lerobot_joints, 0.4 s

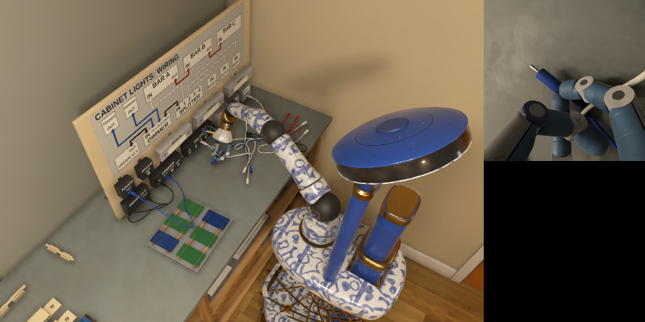R joints 17 58 -7 56 38 85 55, 627 -72 19, -4 58 -82, 5 -81 -58, 12, tips 0 28 100, 7 0 142, -7 0 142. Torso joints 477. Base. Camera -136 831 1360, 37 -54 -76, -83 -56 0
{"j1.pos": 17.1, "j2.pos": 58.5, "j3.pos": -7.5, "j4.pos": 55.9, "j5.pos": 38.0, "j6.pos": 85.0, "j7.pos": 54.7, "grip.pos": 9, "thumb_x.pos": 0.0, "thumb_y.pos": 28.2, "thumb_z.pos": 100.5, "index_x.pos": 7.0, "index_y.pos": -0.5, "index_z.pos": 141.6, "middle_x.pos": -7.2, "middle_y.pos": -0.2, "middle_z.pos": 142.0, "t1.pos": 477.4, "forward.pos": 0.0, "left.pos": 0.0, "turn_left.pos": 0.0}

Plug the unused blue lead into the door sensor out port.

{"j1.pos": 16.5, "j2.pos": 57.6, "j3.pos": -7.3, "j4.pos": 56.1, "j5.pos": 37.5, "j6.pos": 85.8, "j7.pos": 54.6, "grip.pos": 9, "thumb_x.pos": 0.0, "thumb_y.pos": 28.3, "thumb_z.pos": 100.4, "index_x.pos": -8.3, "index_y.pos": -3.0, "index_z.pos": 132.2, "middle_x.pos": 5.1, "middle_y.pos": -0.5, "middle_z.pos": 135.5, "t1.pos": 477.4, "forward.pos": 0.0, "left.pos": 0.1, "turn_left.pos": 0.0}
